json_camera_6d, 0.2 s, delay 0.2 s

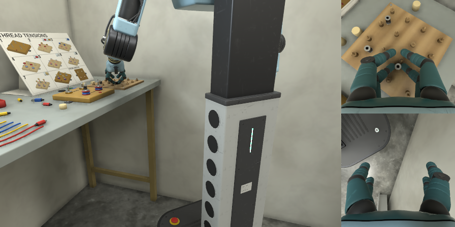R 363 191 1155, -7 86 50, 0 -50 87, 112, tips 19 -66 131, 19 66 131, -19 66 131, -19 -66 131. L -279 -176 1174, -17 53 83, 96 -10 26, 8, tips 19 12 130, 19 -12 130, -19 -14 131, -19 14 131. Base. Camera 1076, -1 -95 -31
{"right": {"position": [0.363, 0.191, 1.155], "rotation": [-0.998, -0.063, -0.031, 0.005, -0.500, 0.866], "gripper": 0.112, "thumb": [0.019, -0.066, 0.131], "index": [0.019, 0.066, 0.131], "middle": [-0.019, 0.066, 0.131], "ring": [-0.019, -0.066, 0.131]}, "left": {"position": [-0.279, -0.176, 1.174], "rotation": [-0.221, -0.839, 0.497, 0.961, -0.100, 0.258], "gripper": 0.008, "thumb": [0.019, 0.012, 0.130], "index": [0.019, -0.012, 0.130], "middle": [-0.019, -0.014, 0.131], "ring": [-0.019, 0.014, 0.131]}, "base": [0.000, 0.000, 0.000]}

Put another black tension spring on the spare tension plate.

{"right": {"position": [0.363, 0.191, 1.155], "rotation": [-0.997, -0.064, -0.031, 0.005, -0.500, 0.866], "gripper": 0.112, "thumb": [0.019, -0.066, 0.131], "index": [0.019, 0.066, 0.131], "middle": [-0.019, 0.066, 0.131], "ring": [-0.019, -0.066, 0.131]}, "left": {"position": [-0.279, -0.181, 1.172], "rotation": [-0.221, -0.839, 0.497, 0.961, -0.100, 0.258], "gripper": 0.000, "thumb": [0.019, 0.009, 0.129], "index": [0.019, -0.006, 0.129], "middle": [-0.019, -0.008, 0.128], "ring": [-0.019, 0.006, 0.128]}, "base": [0.000, 0.000, 0.000]}
